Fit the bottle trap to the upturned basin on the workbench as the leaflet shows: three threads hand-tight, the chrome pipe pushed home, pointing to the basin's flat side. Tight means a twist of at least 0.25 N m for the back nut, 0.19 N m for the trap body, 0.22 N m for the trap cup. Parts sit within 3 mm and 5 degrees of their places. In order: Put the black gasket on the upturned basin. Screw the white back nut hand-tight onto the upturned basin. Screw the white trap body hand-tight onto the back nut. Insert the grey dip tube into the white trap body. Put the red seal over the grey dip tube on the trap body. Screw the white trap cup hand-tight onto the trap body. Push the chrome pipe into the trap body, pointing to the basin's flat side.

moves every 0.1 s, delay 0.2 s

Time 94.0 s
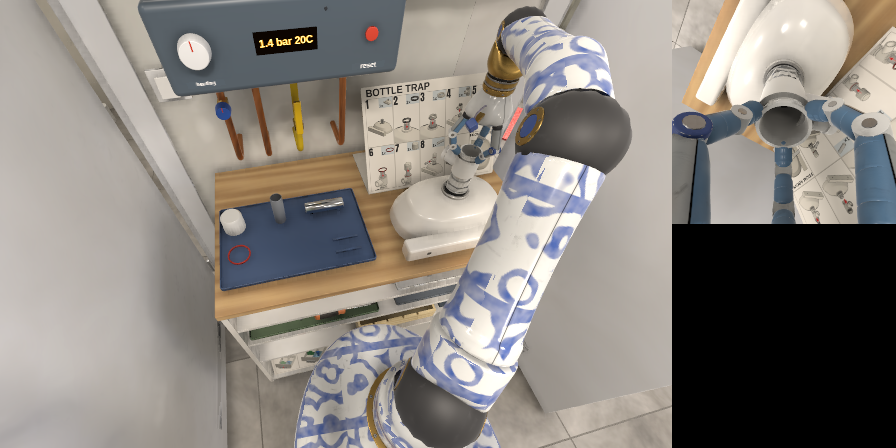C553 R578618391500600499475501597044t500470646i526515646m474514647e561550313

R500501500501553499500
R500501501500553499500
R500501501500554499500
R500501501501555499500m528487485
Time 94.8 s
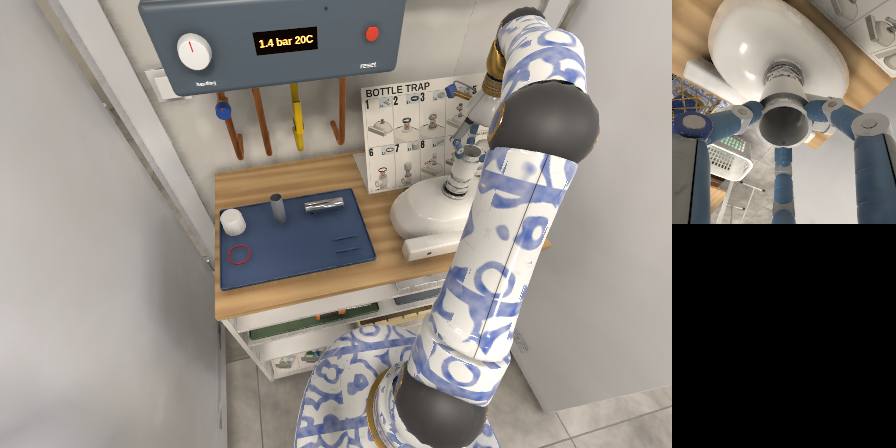C553 R578618391500600499598500521044t500471646i526515647m474514647e554549315

R500501501501554499500
R500501501501554499500
R501501501501554499500
R501501501501554499500
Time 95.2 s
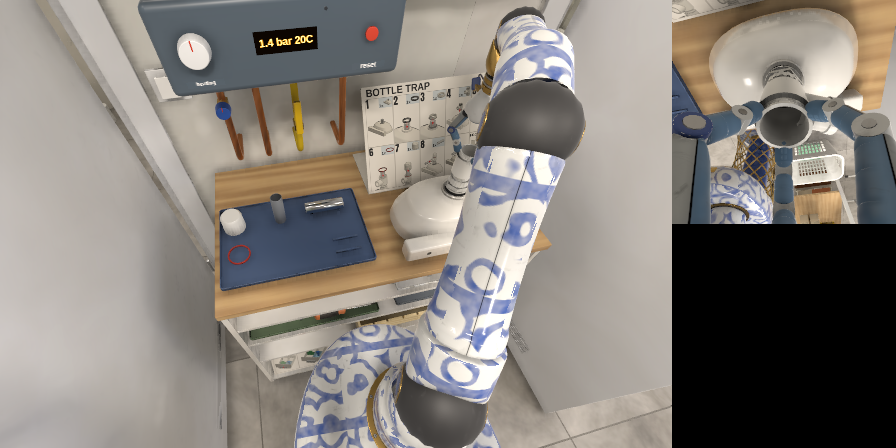C553 R578618391500600499584499445044t500471646i526515647m474515647e551549316

R501501501501551499500
R501501501501541499500
R501501501501531499500
R501501500501528499500
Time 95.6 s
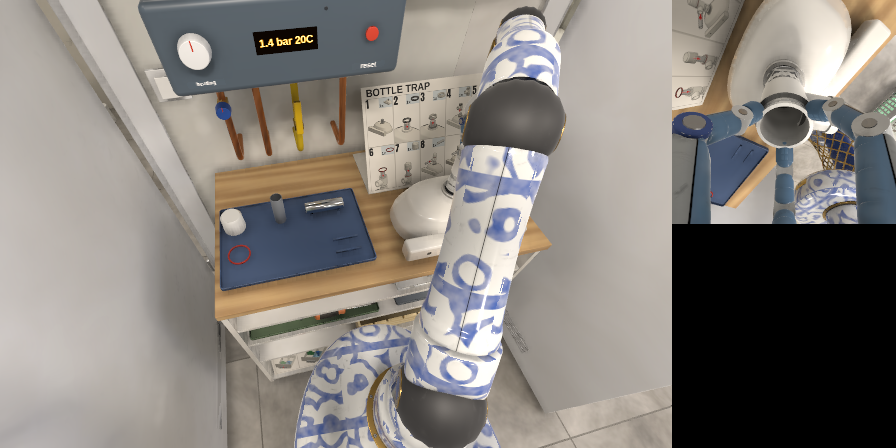C553 R578618391500600498520498402044t500471646i527515647m475516647e548550318

R501501500501524499500
R501501500501514499500t500519492i469487485m525482486
Ri468489485m523480486
Ri466491485m521478487
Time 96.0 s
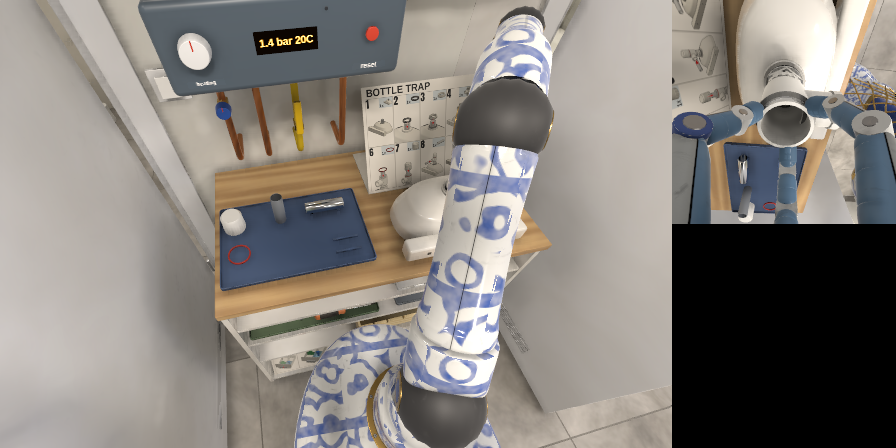C553 R578618392500600498479499402045t500471646i530512647m477519646e545550319

hold
R502501500500503500500i465493484m521477486
R502501500500510500500
R502501500501513500500i464494484m520475486e488502505
R501501499501510500500i467489485m522478486
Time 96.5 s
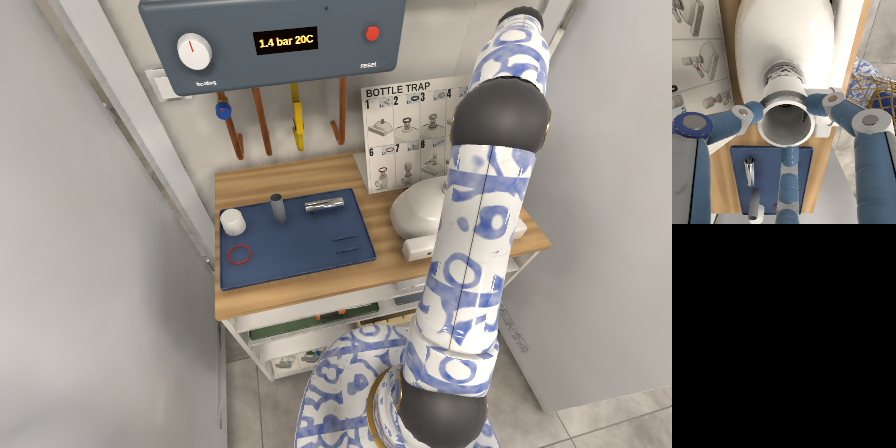C553 R578618392501600498475498403045t500471646i531511647m478520646e545550319

hold
hold
R501502499500509500500e485506508
R501501499500514500500e473513515
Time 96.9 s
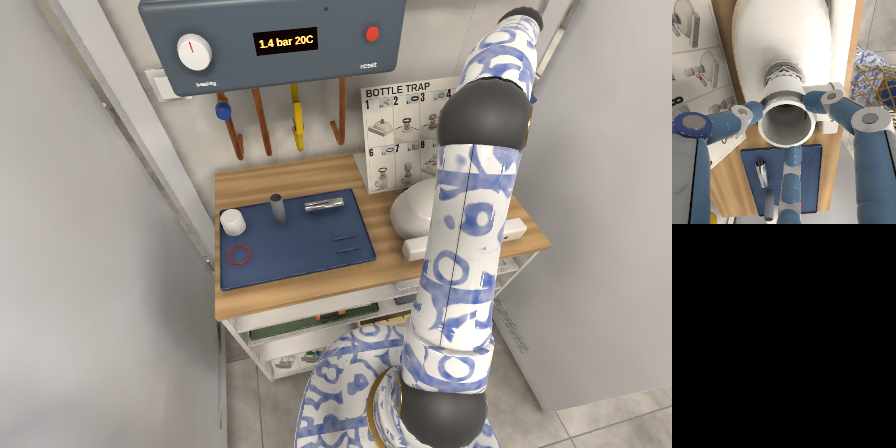C553 R578618392501600498464499407046t500471646i532509647m480522646e542551320

R500501500501511500500
hold
hold
hold
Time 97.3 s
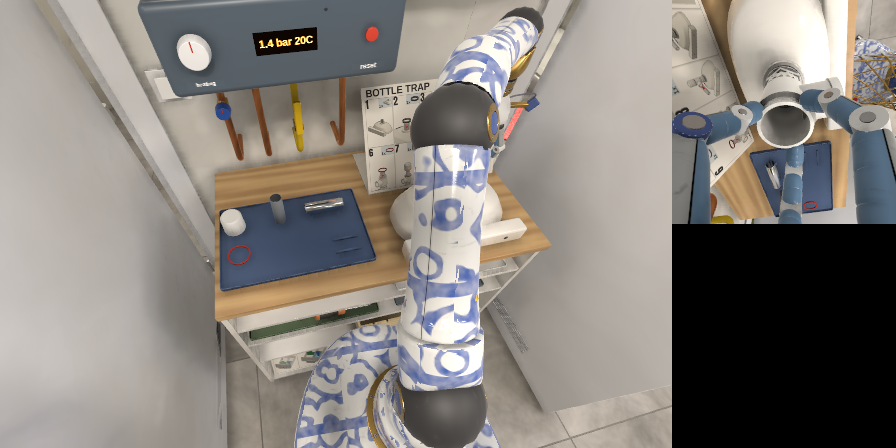C553 R578618391500600498453499411046t500471646i532506646m481525646e535554324

R500501499500506500500e487509508
R500501499500510500500e480516513
R499500500500508499500
hold
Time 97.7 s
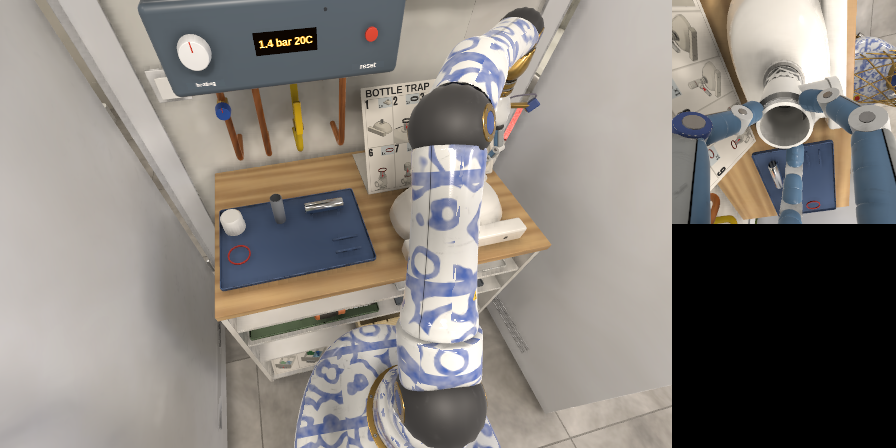C553 R578618392500600498451499413046t500471646i531504646m481525646e533556326

R499500500501502500500
hold
hold
Ri468494486m519476487
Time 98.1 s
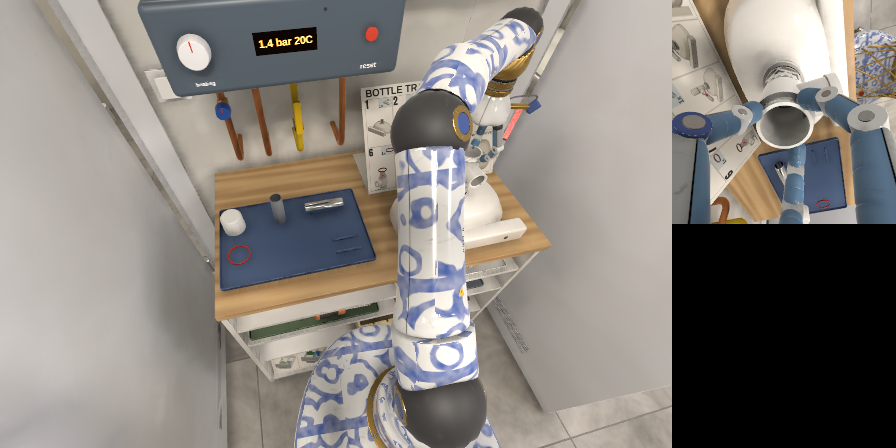C553 R578618392500600498446499416046t500471646i532503646m482526645e530558328

Rt500513495i474498490m514479491
R500500500500500500500t500501499i488506497m500487498
R500500500500499500500t500492500i500513500m488494501
R500500500500497500500t500491501i502515501m485495502
R499500500500492500500t500491501i504514501m485496501
R500500500500478500500t500496501i502509501m491498501
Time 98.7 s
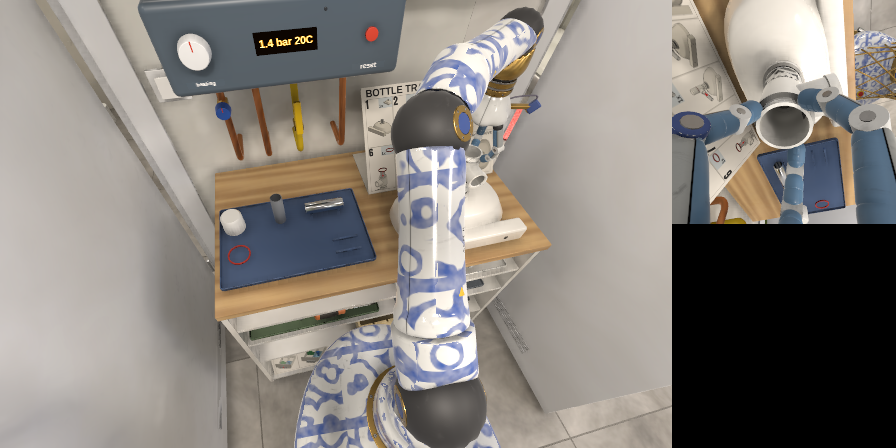C553 R578618391500600498447499415047t500469646i531506646m480525645e530558328

R500500499500465501500t500499500i500503500m497499500
R500499500500458501500t500501500e504496497
R500499500500457501500m501500500
R500500500499457501500
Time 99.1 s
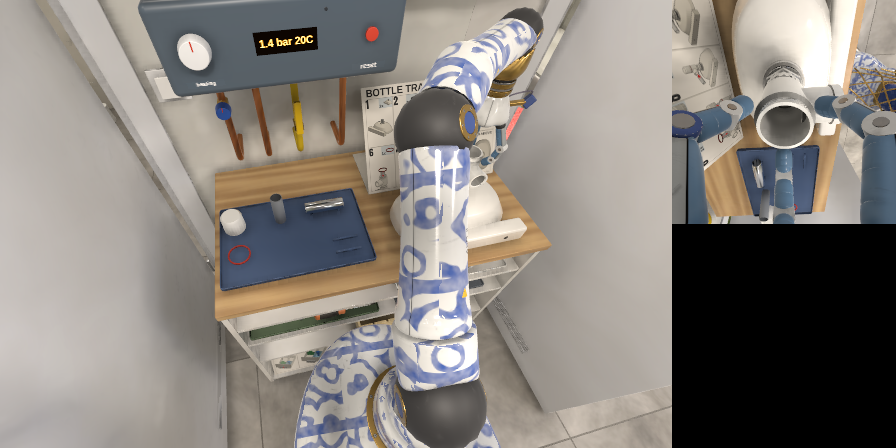C553 R578618391500600499475499403063t500461647i533520647m466519647e531557327

R501500500499460501500i500499500
R501500500500474500500
R500499500
R500499500500499500500
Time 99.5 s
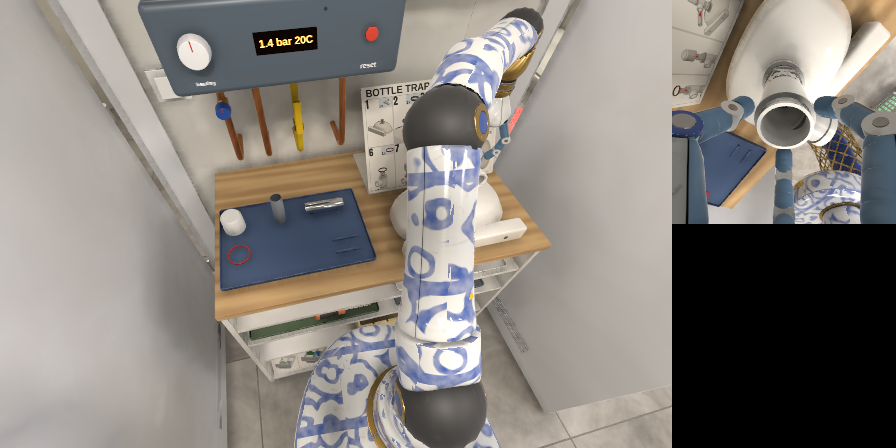C553 R578618392500600498537498407061t500462647i533520647m467519647e534555325

R500500500
Rt500503500i498499500m503498500
Rt500505500i496498500m505497500
Rt500505500i496498500
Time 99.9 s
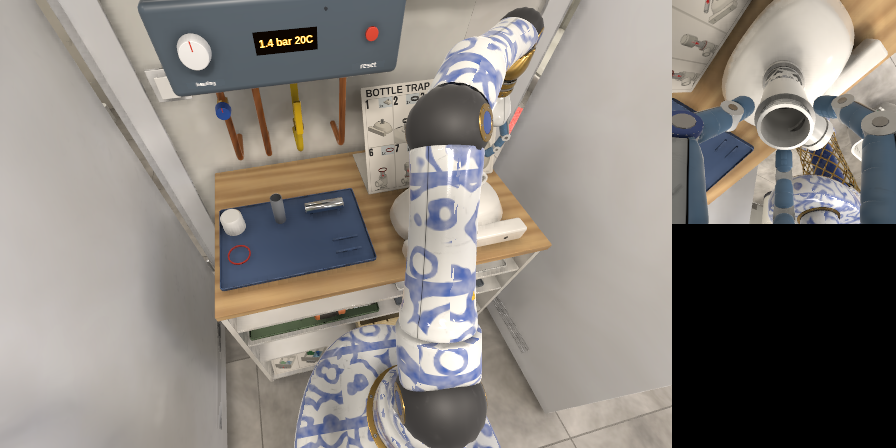C553 R578618391501600499544499410061t500462647i533519647m467519647e534555325

Rt500505500i496498500m505497500
Rt500505500i496498500m505497500
Rt500505500i496498500m505497500
Rt500501500i496497500m500500499
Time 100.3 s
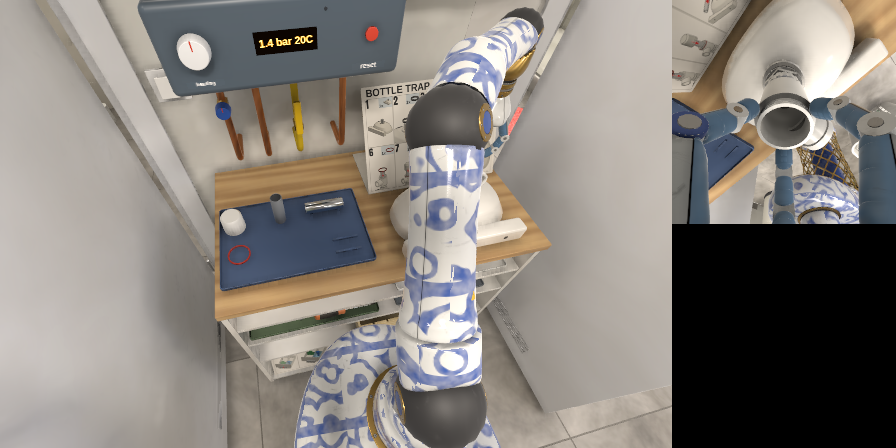C553 R578618391500600499544499410051t500467647i530517647m471517647e534555325

Rt500505498i494496498m507496497
Rt500508497i491495496m511494496
R500500500500503500500t500509497i489494496m512493496
R500500500500507500500t500509497i489494496m512493496
R500500500500515500500t500510497i487494496m513492496
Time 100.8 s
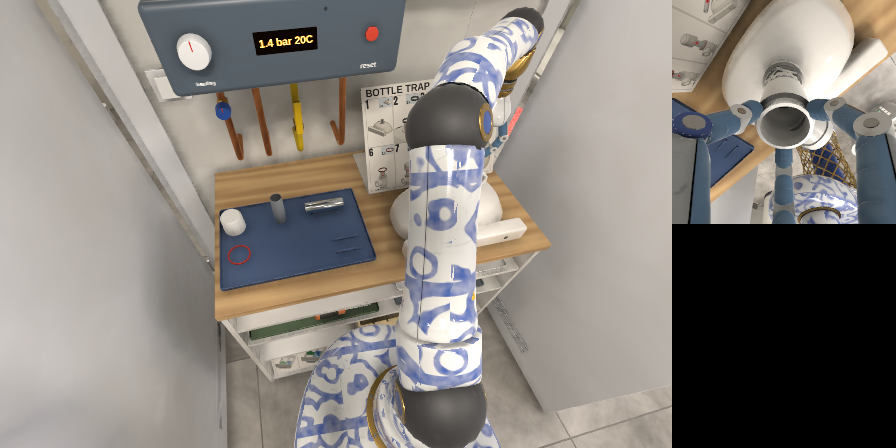C553 R578618391500600499544499410046t500470646i527516647m473515646e534555325

R500500500501522499500t500511496i485494495m513490495
R500500500501526499500t500512496i482496494m512488495
R501501500501526499500i479498493m511483494
R501501500500517500500t500514495i475501492m509479493
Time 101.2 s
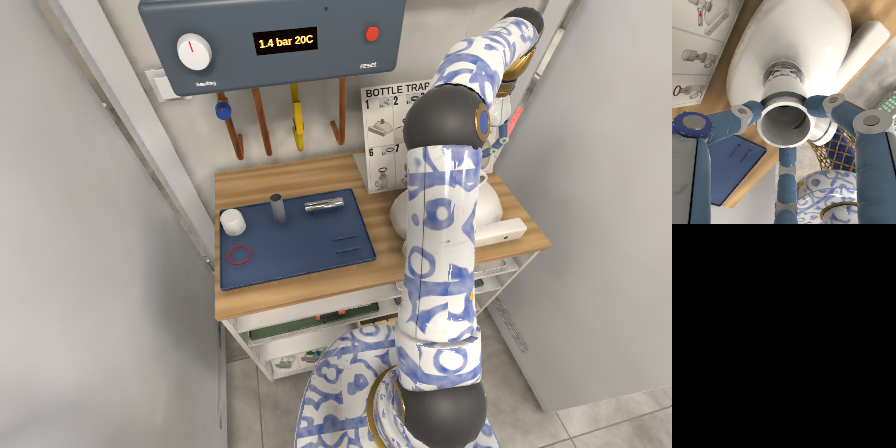C553 R578618391500600499526499403046t500470646i530512647m477519646e533555325

R500501500500507500500t500515495m510475492
Rt500516494i475502492m511474491
Rt500517494i477498492m511472490
R499501501500503500500t500518493i477495491m512472489
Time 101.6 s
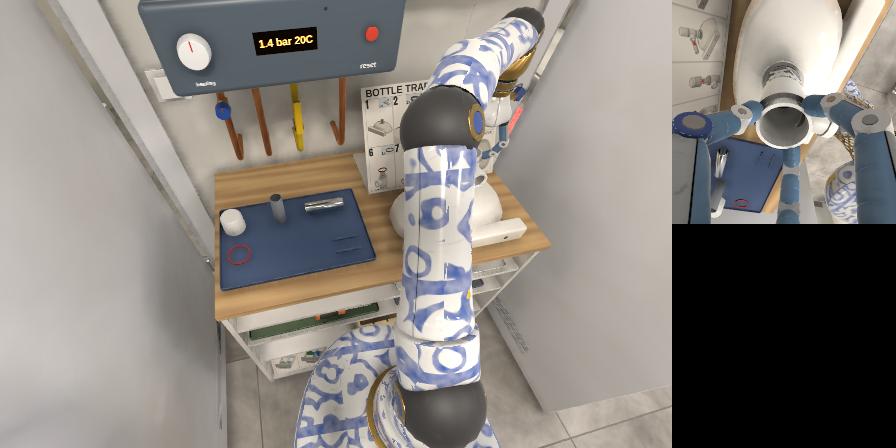C553 R578618391500600498502498400045t500470646i528512646m478522646e532556326

R499501501501508500500t500519493i477494491m513471489
R500501500501513500500i475493489m516475488
R500501500500510499500t500520492i473493489m519478488
Ri470494487m520478487
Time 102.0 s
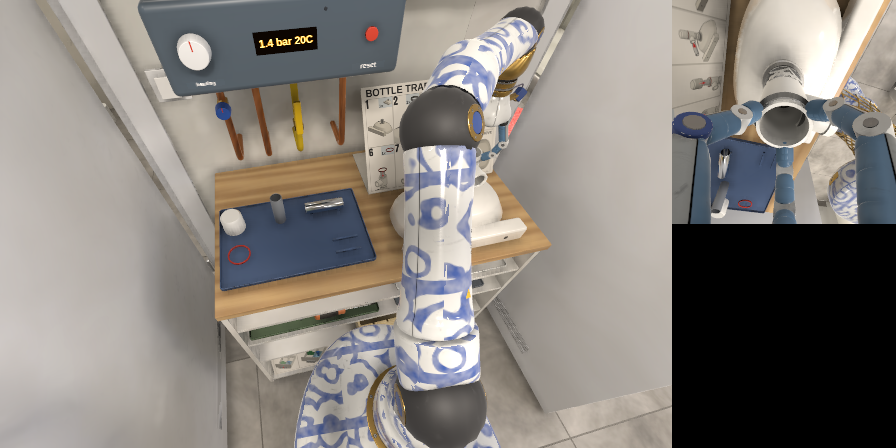C553 R578618391500600499498499400044t500471646i527514646m475515646e532556326

Rt500521491i469494486m520477486
Rt500522491i467494486m521476486
Rt500517494i476491490m519484490
Rt500506499i491498498m506493498
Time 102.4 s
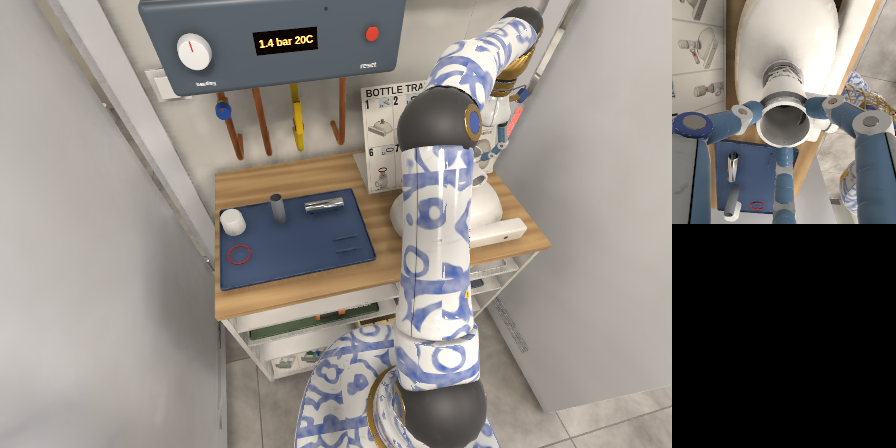C553 R578618391501600498491498400044t500471646i528513646m475515646e532557326

R500501500501502500500t500499500i501500500m499500500
Rt500499500i501501500m498501500
R500500500t500498500i501502500
Rt500498500i501502500m497501500
Rt500495500i504503500m495502500
Rt500495500i503504500m495502500
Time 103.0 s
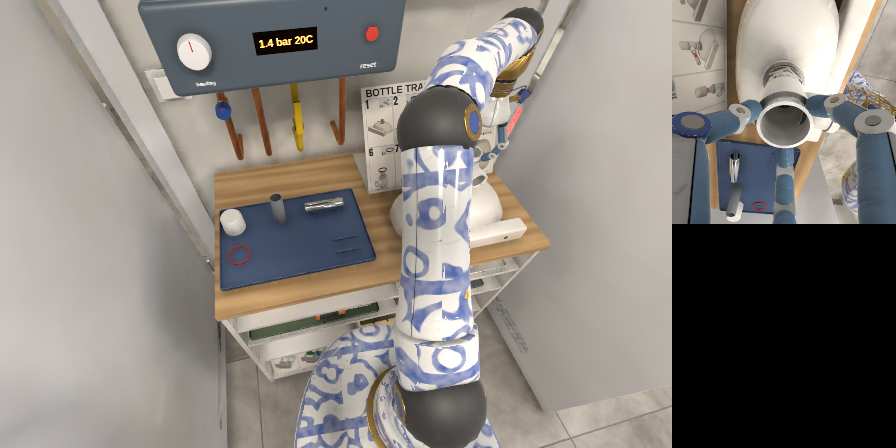C553 R578618391500600499490499401048t500469647i531514647m474516646e532556326

Ri501503500
R500498500t500499500i498502500m499500500
R500490500501498500500
R499481499503495499500
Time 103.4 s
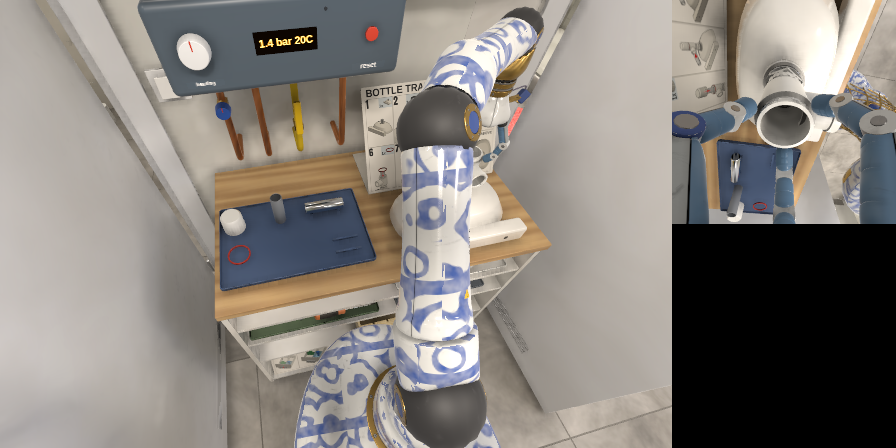C553 R578618391501600499489499401057t500464647i533517647m469518646e532556326

R493478499509487498500
R485481499516479496500
R474489500519473493500
R463498501519470491500
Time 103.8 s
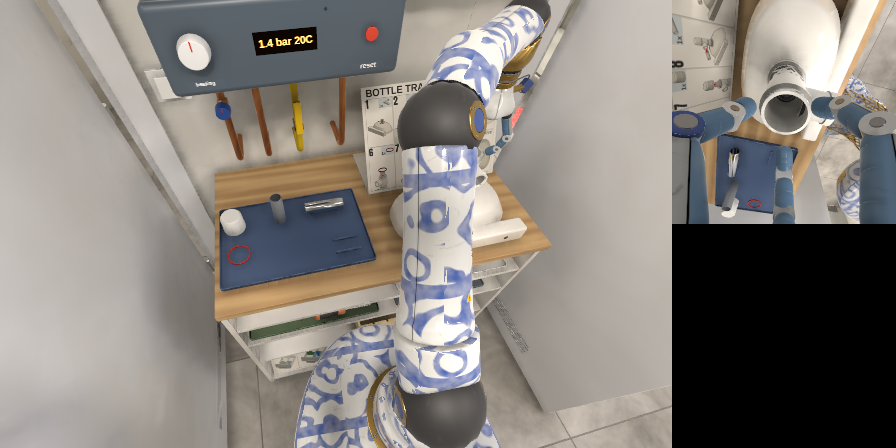C553 R577612391502600506499506400057t500464647i531518647m469518646e530552321

R455507503517470490500
R452513504514471489500
R450515504511472489500
R450516503508473490500
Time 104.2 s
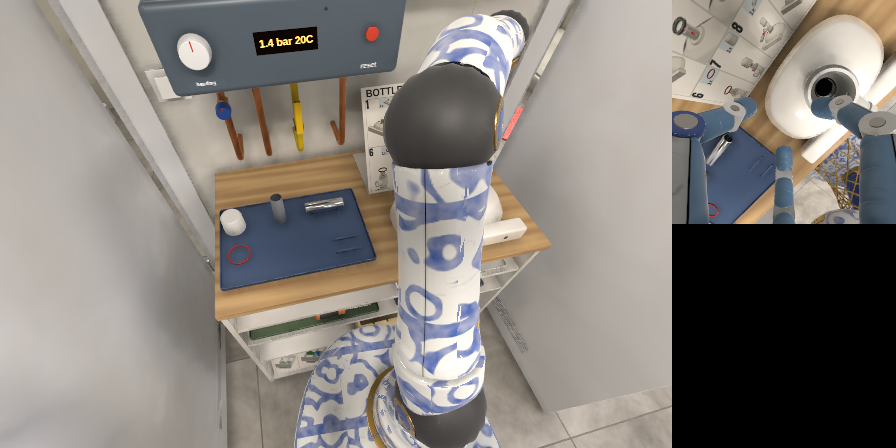C553 R565610393505595531536528411056t500464647i531518647m469518646e523538301

R450516502506474491500
R450515500504475492500
R449514499502475492500
R449512497502475492500
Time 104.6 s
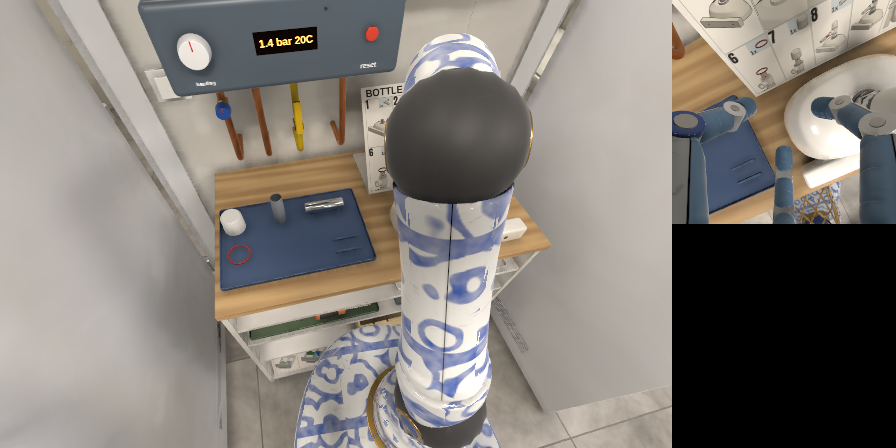C553 R541617394502588548576530442056t500464647i531518647m469518646e521534291

R450511495501476493500
R450509494501476493500
R449509493501475492500
R449508492501475492500
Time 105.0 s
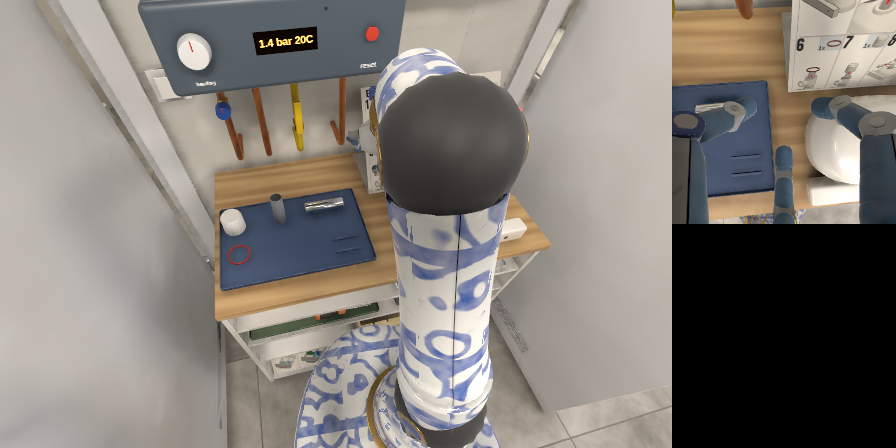C553 R519623393495586550594521474056t500464647i531518647m469518646e519533289

R449508490501474492500
R449508490502474492500
R450509490501474491500
R450511490500473489500
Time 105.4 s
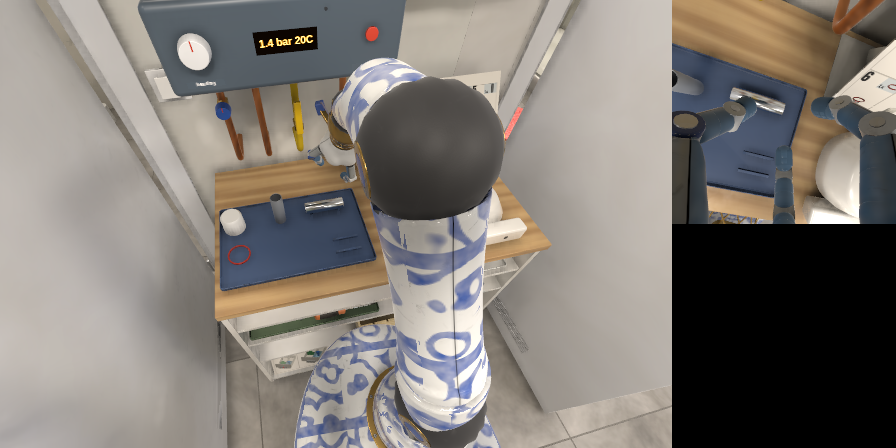C553 R497627389487587548599508512056t500464647i531518647m469518646e516534288

R450513491500471488500e480509508
R452515492499470488500e479511511
R458519493497469488500
R468523495496470488500
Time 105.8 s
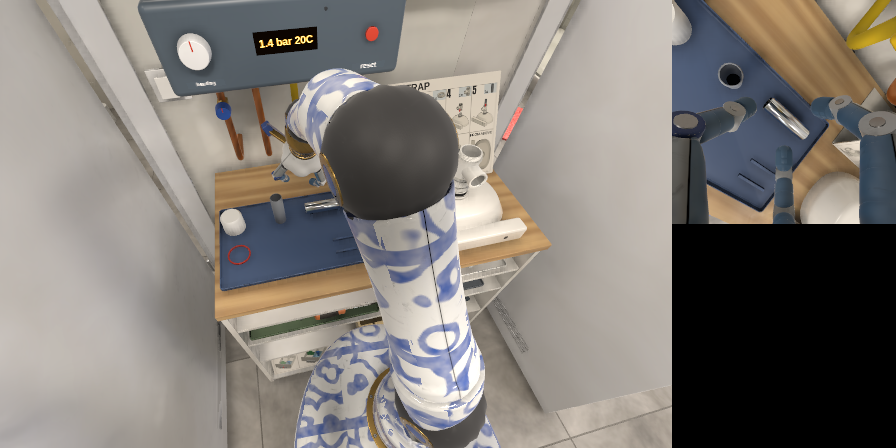C553 R475631385483589543586492550056t500464647i531518647m469518646e509537291

R481522498495476491500
R491518499496484494500
R498510500498492498500
R500503500499497500500
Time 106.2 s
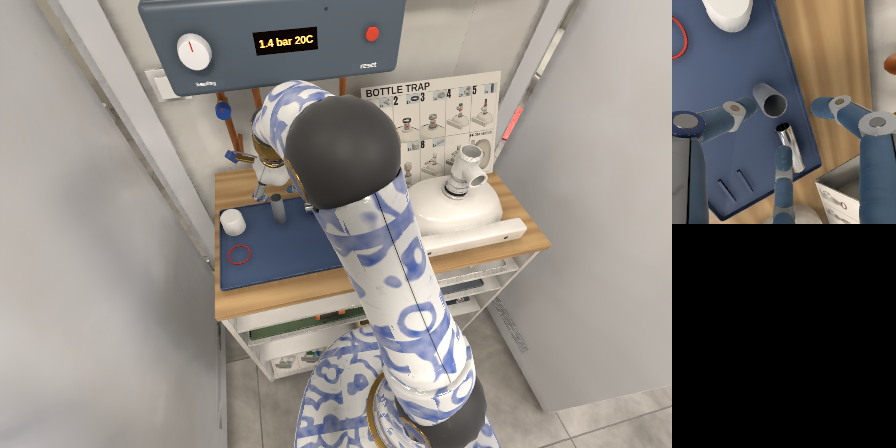C553 R461640382483594531556483581056t500464647i531518647m469518646e502543298

hold
hold
hold
hold
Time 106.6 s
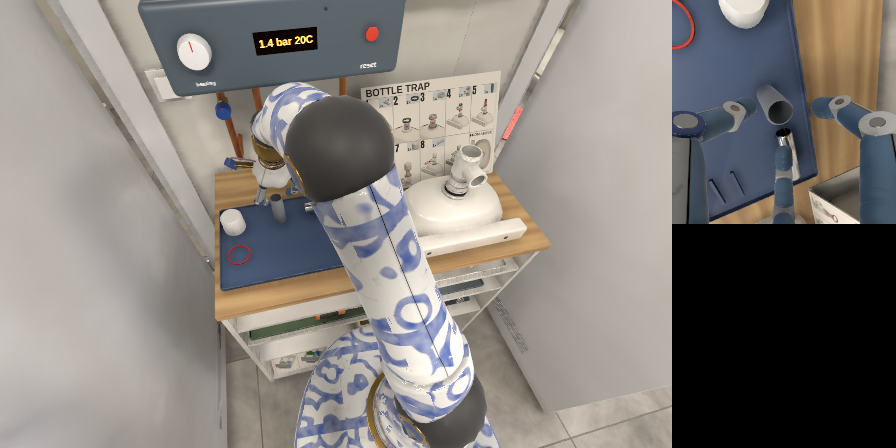C553 R460643382483595528549484586056t500464647i531518647m469518646e502544301

R501500500
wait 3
R499506501
R499513502500500499500
R499516502
R499515501
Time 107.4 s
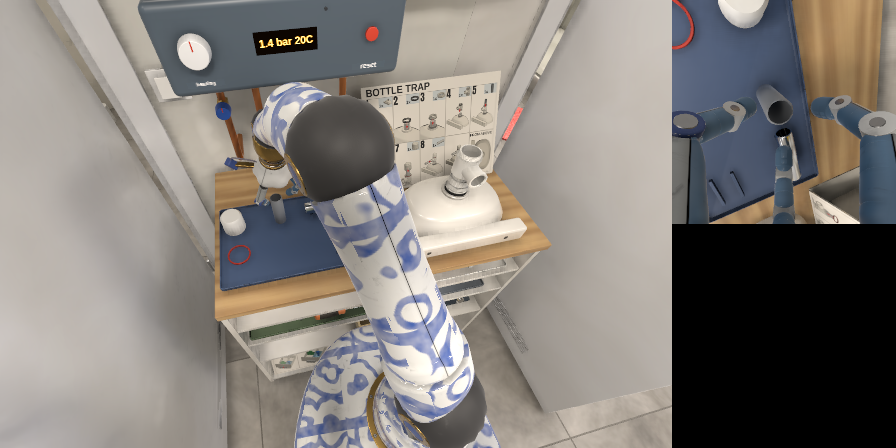C553 R461643382482594528549484586056t500464647i531518647m469518646e501545301

R500514500
R500512500
R500507499
hold
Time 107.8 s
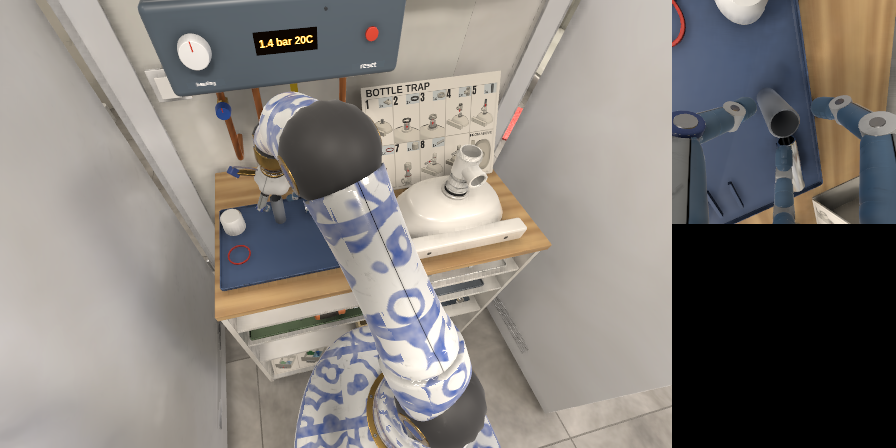C553 R460650383483595528549484586056t500464647i531518647m469518646e499547304

R500500500
hold
hold
hold
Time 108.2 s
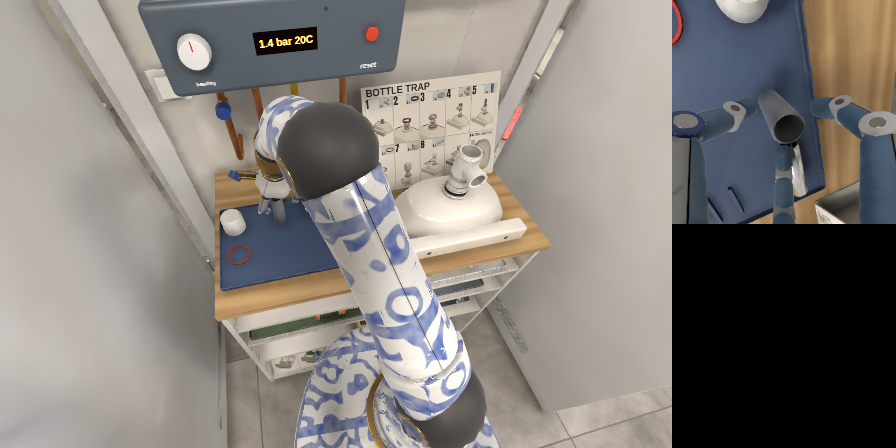C553 R460652383483595528549484586056t500464647i531518647m469518646e499548305

Rt500505500i496497500m504498500
hold
Rt500505500i496497500m504498500
Rt500505500i495498500m504498500
Rt500505500i495498500m504498500
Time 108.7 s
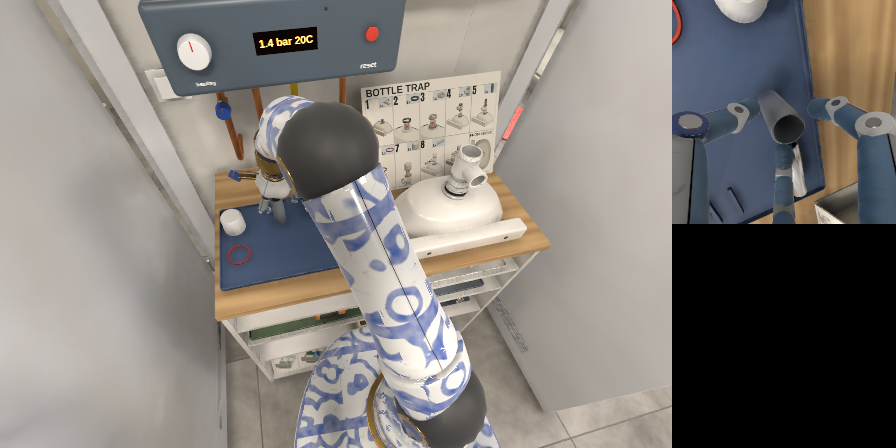C553 R460652383483595528549484586049t500468647i528516647m472516646e499548305

Rt500505500i495498500m504498500
Rt500505500i496497500m504498500
Rt500505500i496497500m504498500
Rt500505500i496497500m504498500
